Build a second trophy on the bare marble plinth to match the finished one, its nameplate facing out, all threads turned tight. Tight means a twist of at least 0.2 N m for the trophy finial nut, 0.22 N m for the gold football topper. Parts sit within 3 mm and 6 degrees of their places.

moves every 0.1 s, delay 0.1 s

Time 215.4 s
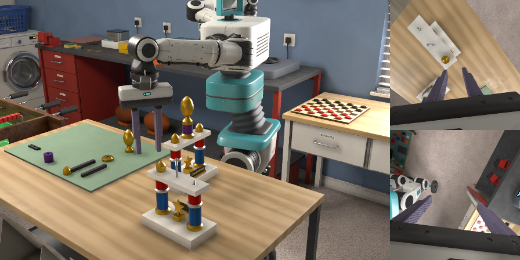C521 R566605806500600500540500592128e498548777 L466613509500600500405500468041e528556551

L477508518500481500500e491504498
L477509518500481500500
L477509518500482500500
L477508518500482501500
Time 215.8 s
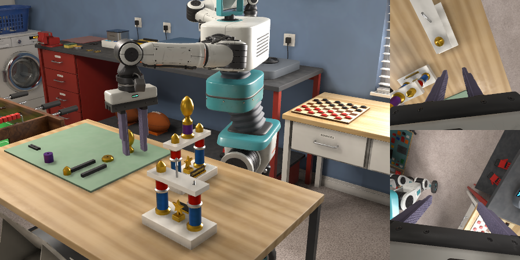C521 R566605806500600500540500592128e498549777 L456616517501600500418500443041e524558550

L477508518500481501500
L478508518500481500500
L477508518500482500500
L477507518500482501500e484505498
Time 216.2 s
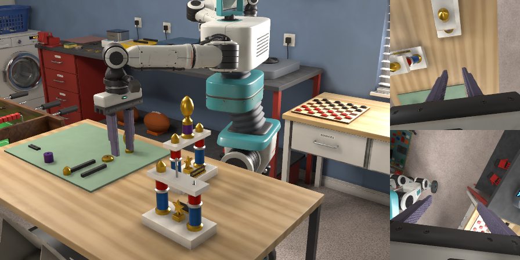C521 R566605806500600500540500592128e498548777 L446620525500600499437500422041e518558549

L477507518500481501500
L477508518500481500500
L477509518500482500500
L477508518500482501500
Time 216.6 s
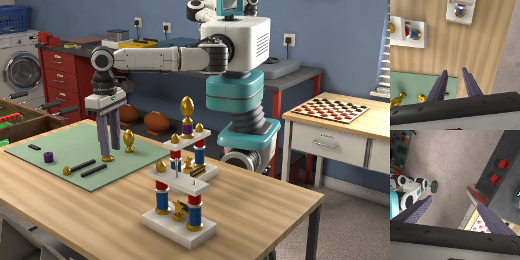C521 R566605806500600500540500592128e498548777 L436623533501600499462500408041e510559549

L477508518500481501500
L478508518500481500500
L477508518500482500500
L477508518500482500500
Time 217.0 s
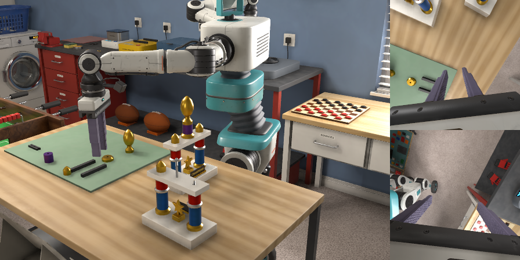C521 R566605806500600500540500592128e498548777 L426627541500600499489499401041e502561549

L477508518500482501500
L477508518500481501500
L477508518500481500500
L477508518500482500500
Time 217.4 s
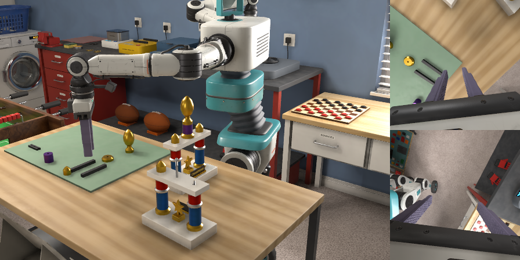C521 R566605806500600500540500592128e498548777 L416630550500600500518500402041e492563551

L477508518500482501500
L478508518500482501500
L477508518500482500500
L477508518500481500500
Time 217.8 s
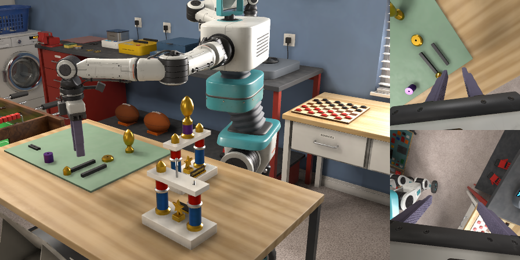C521 R566605806500600500540500592128e498548777 L406634558500600500544500410041e482568554

L477508518500481500500
L477508518500482501500
L477512518500482501500
L479516516499483500500
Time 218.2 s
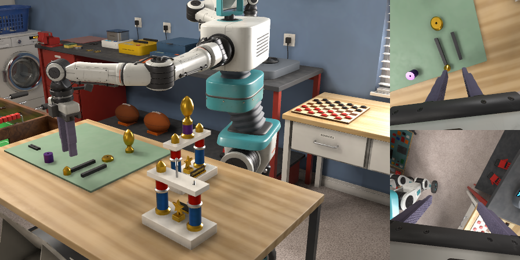C521 R566605806500600500540500592128e498548777 L396638566500600500568500426041e472573559

L486521511499489500500
L494522505500495501500
L499514501
L500505500500500500500
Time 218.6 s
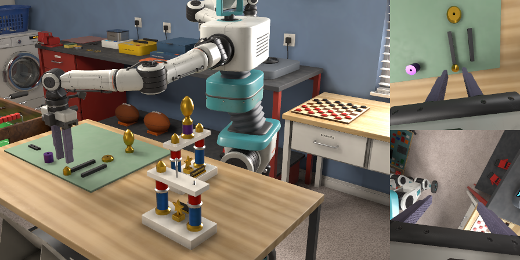C521 R566605806500600500540500592128e498548777 L391647570500600500578500437041e466576564

L500500500
hold
hold
hold
L500507500e501496499
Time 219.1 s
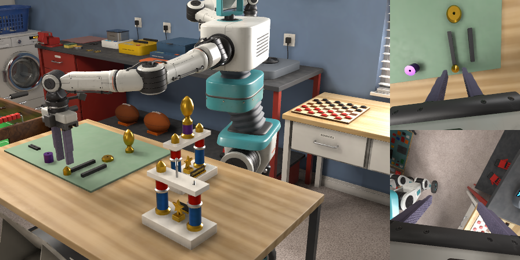C521 R566605806500600500540500592128e498548777 L391647570500600500578500437041e466577564

L501514500e500498500
L500518500
L500521500
L500517500
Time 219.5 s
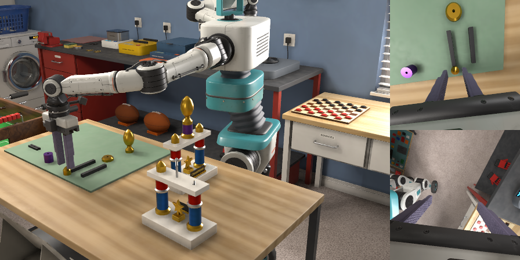C521 R566605806500600500540500592128e498548777 L391652570500600500578500437041e465577564

L500510500
L501505500
hold
L500500500
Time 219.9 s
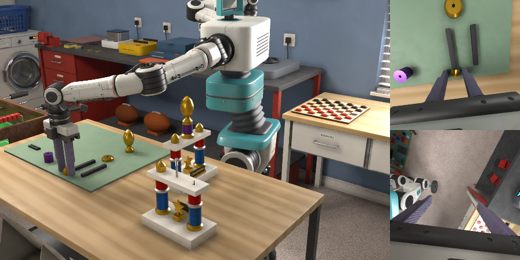C521 R566605806500600500540500592128e498548777 L391657570500600500578500437041e465578565

L500499500500500500460
hold
hold
hold
hold
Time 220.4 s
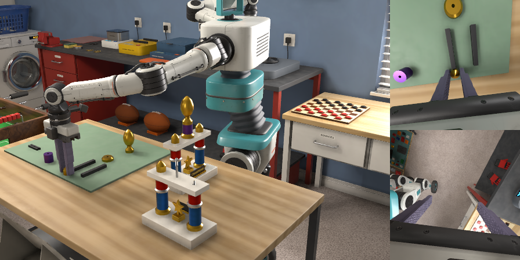C521 R566605806500600500540500592128e498548777 L391657570500600500578500437025e465578565

hold
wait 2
L500489500
L502476498500499500500
L511465491500494500500
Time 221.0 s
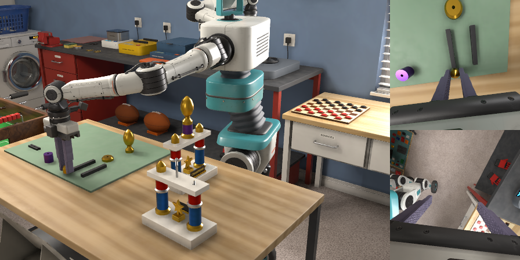C521 R566605806500600500540500592128e498548777 L391654570500600500578500437025e465577564

L520461484500490500500
L528468477500486500500
L533478473501482500500
L536483472501481499500
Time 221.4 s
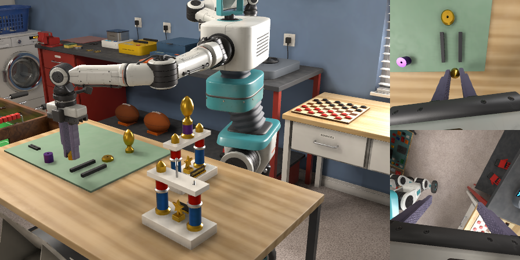C521 R566605806500600500540500592128e498548777 L401639561499600499588500452025e474571558

L537484471500481499500
L536485471500481499500
L536485471501481499500e534490491
L536485471500481499500e533492493
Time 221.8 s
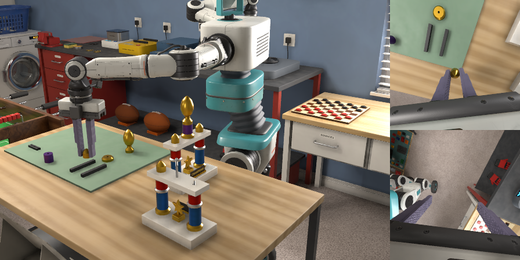C521 R566605806500600500540500592128e498548777 L417632549500600500598500479025e490564552

L536485471500481500500e532489495
L536485471500482500500
L536484471500482500500
L536484471500481499500
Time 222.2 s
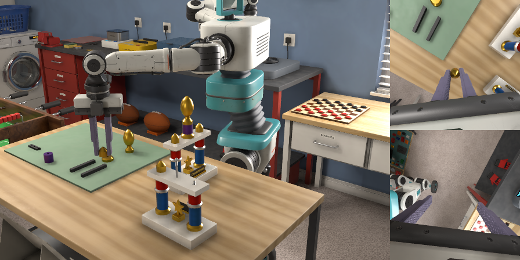C521 R566605806500600500540500592128e498548777 L433625536499600500600501508025e505559549

L536485471500481499500
L536485471500481499500e523494502
L536484471500481500500e524496503
L535484471500481500500e520495503
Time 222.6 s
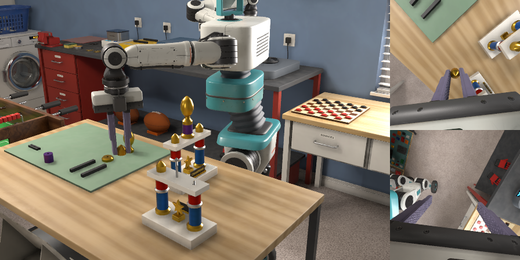C521 R566605806500600500540500592128e498548777 L448619523500600500593500536025e517555550

L536484471500481499500
L536485471500482499500
L536485471500482500500
L536485471499481500500
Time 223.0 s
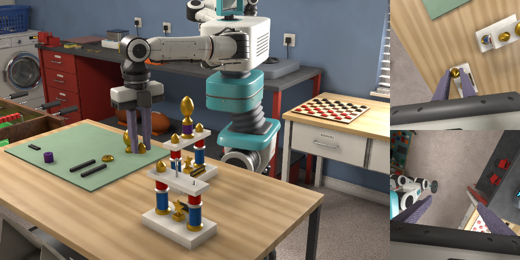C521 R566605806500600500540500592128e498548777 L464612510500600501579500561025e525552551

L536485471499481499500e508497503
L535484471500481499500
L535485471500481500500
L536487471499481500500
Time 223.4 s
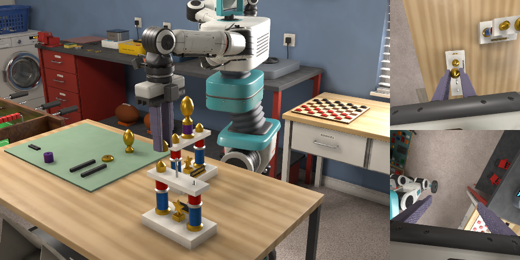C521 R566605806500600500540500592128e498548777 L480605497500600501558499582025e529550553

L536491471499482499500
L532506473499483499500
L527523477499485499500
L517532485500491500500
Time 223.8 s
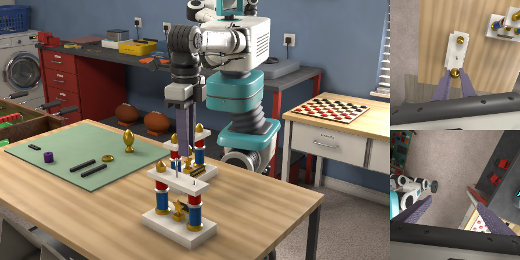C521 R566605806500600500540500592128e498548777 L495605485500600500534500594025e526549552

L507531494500497500500
L501522498499499499500
L500511500
hold
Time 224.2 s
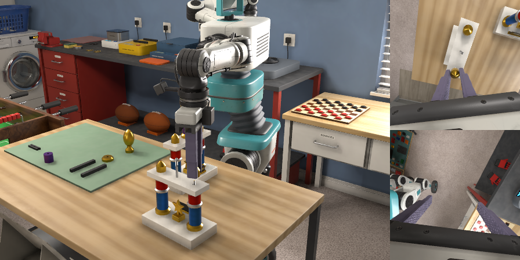C521 R566605806500600500540500592128e498548777 L498616482500600500528500596025e527555551

hold
L500500500
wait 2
L499503500
L499507499
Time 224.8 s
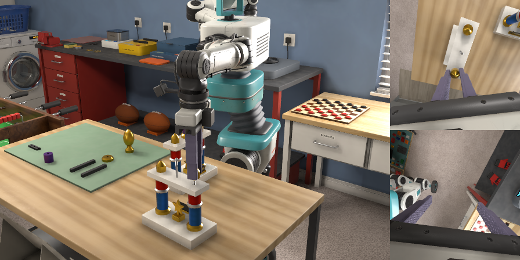C521 R566605806500600500540500592128e498548777 L498617482500600500528500596025e528556551

L499510499
L499510500
L500507500
hold
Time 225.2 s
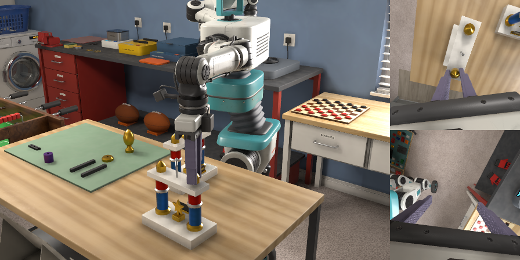C521 R566605806500600500540500592128e498548777 L497620482500600500528500596025e528558551

hold
L500502499500522500500
L500502499500544500500e500504499
L500502499500551500500
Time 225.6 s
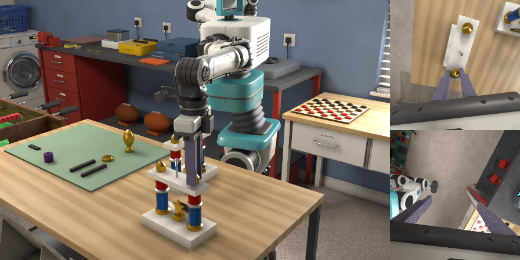C521 R566605806500600500540500592128e498548777 L498621482500600500540500592025e528558551

L500502499500552500500
L500502499500552500500
L500502499500552500500
L500502499500552500500e501504500
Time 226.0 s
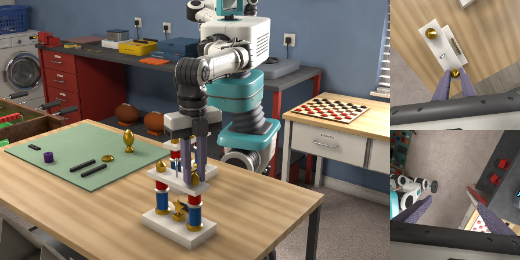C521 R566605806500600500540500592128e498548777 L498621482500600500593500537025e528559551

L500502499500552500500
L500502499500552500500
L500502499500552500500
L500502499500552500500
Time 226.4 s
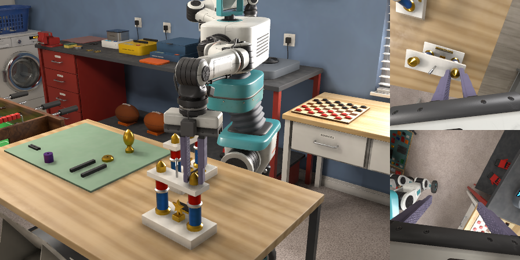C521 R566605806500600500540500592128e498549777 L498621482500600500592500461025e528559551

L500502499500552500500
L500502499500552500500e500504499
L500502499500552500500
L499502499500552500500
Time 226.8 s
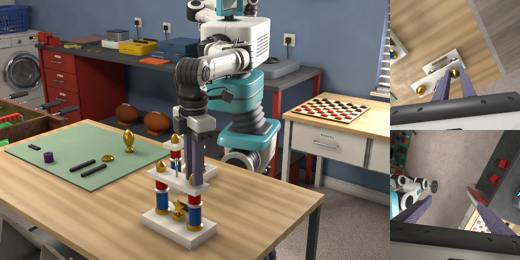C521 R566605806500600500540500592128e498549777 L498621482500600500538500408025e529560551

L500502499500552500500
L500502499500552500500
L500502499500552500500
L500502499500552500500e500505499
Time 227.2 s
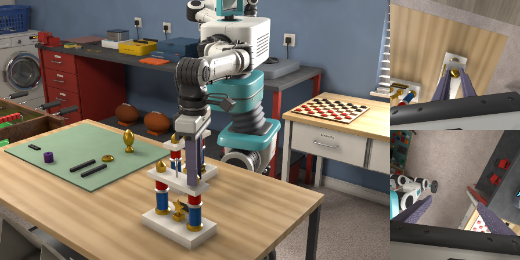C521 R566605806500600500540500592128e498549777 L498621482500600500463500407025e529560551

L499502500500552500500
L499502500500552500500
L500502500500553500500
L500502500500553500500
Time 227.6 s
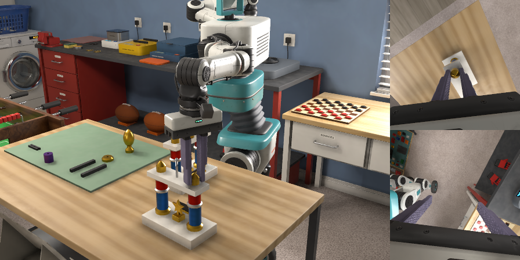C521 R566605806500600500540500592128e498548777 L498621482500600500408500460025e529561550

L500502500500548500500
L500502500500530500500
L500502500500511500500
hold
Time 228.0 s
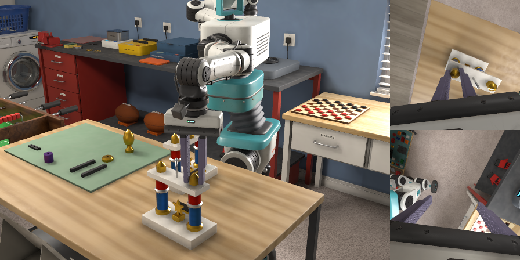C521 R566605806500600500540500592128e498548777 L498621482500600500403500524025e529561550

hold
L500502500500501500512
hold
hold
hold
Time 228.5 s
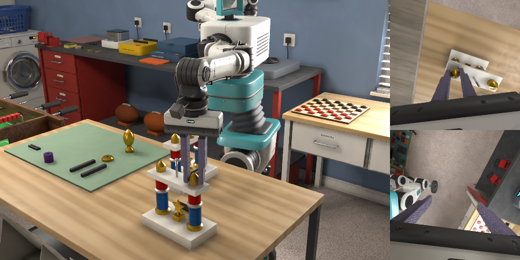C521 R566605806500600500540500592128e498548777 L498621482500600500403500526025e529561550

hold
hold
L500499500500487500500
L500500499500465500500e499502500
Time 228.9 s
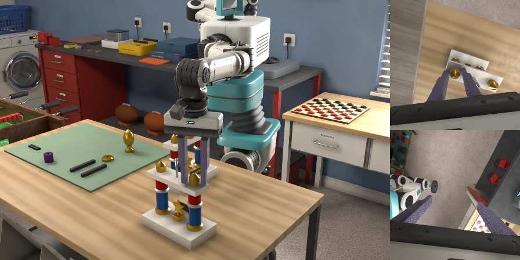C521 R566605806500600500540500592128e498548777 L498621482500600500403500526037e529561550

L500500499500451500500
L499500500500446500500
L500499501500445500500
L500500501500445500500
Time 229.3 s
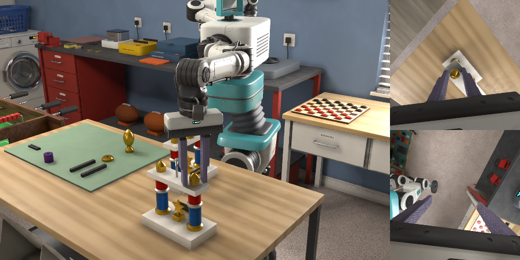C521 R566605806500600500540500592128e498548777 L497621482500600500408500462037e528561550

L500500500500445500500e500502500
L500500499500446500500
L500500500500446501500
L500500500500445500500
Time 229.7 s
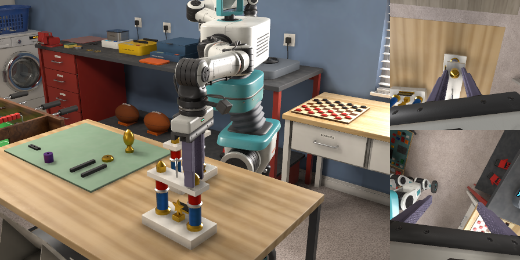C521 R566605806500600500540500592128e498548777 L497621482500600500466500406037e528561550

L500500500500445500500
L499500500500445500500
L500500500500445500500e501500501
L500500500500446500500
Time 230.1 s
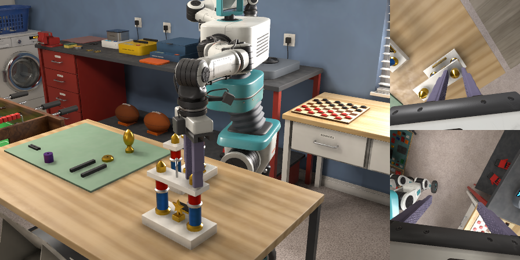C521 R566605806500600500540500592128e498548777 L497621482500600500547500412037e528560551

L500500500500446500500
L500500500500445500500e501499501
L500500500500445500500
L500500500500445500500
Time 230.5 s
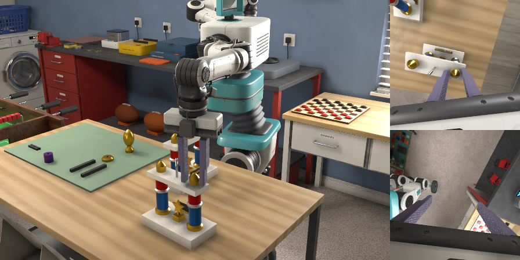C521 R566605806500600500540500592128e498548777 L497621482500600500597500475037e528559551

L500500500500446499500e500501501
L500499500500446499500
L500500500500445500500
L500500500500445500500
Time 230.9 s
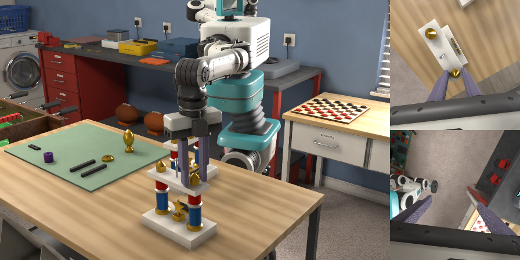C521 R566605806500600500540500592128e498548777 L497621482500600500584500554037e528559551

L500499500500445500500
L500500500500445500500
L500500500500446500500e502502501
L500500500500446500500
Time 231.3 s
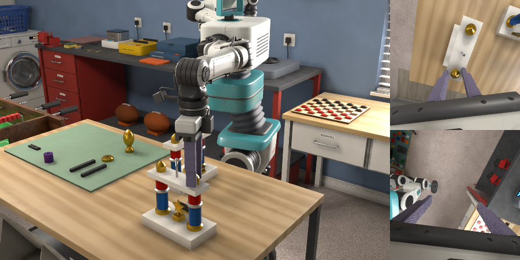C521 R566605806500600500540500592128e498548777 L497621482500600500516500599037e528558551

L500500500500445500500
L500500500500445500500
L500500500500458500500
L501500500500480500500
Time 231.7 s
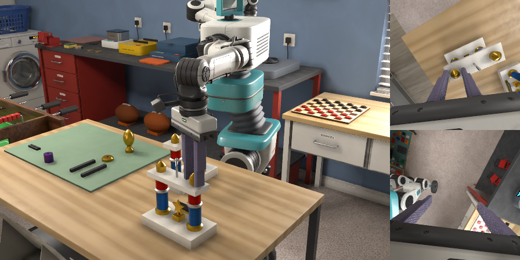C521 R566605806500600500540500592128e498548777 L497621482500600500438500579037e528557551

hold
hold
L500500500500500500463
hold
hold
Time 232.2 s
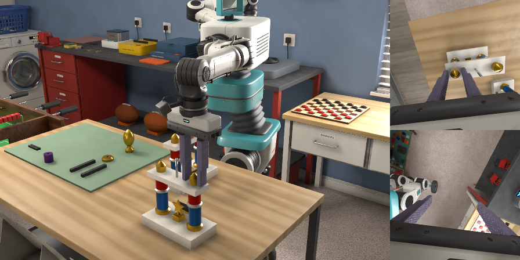C521 R566605806500600500540500592128e498548777 L498621482500600500425500566037e528557551

hold
L500500500
hold
L500500500500513500500
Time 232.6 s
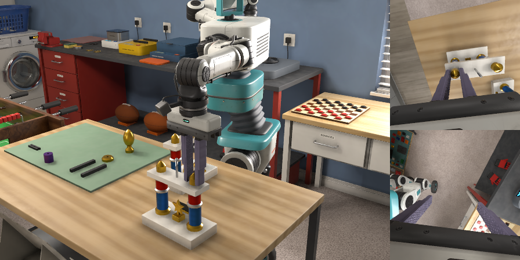C521 R566605806500600500540500592128e498548777 L497621482500600500425500566024e528557551

L500500500500535500500
L500500500500549500500
L500500500500554500500e500505499
L500500500500555500500
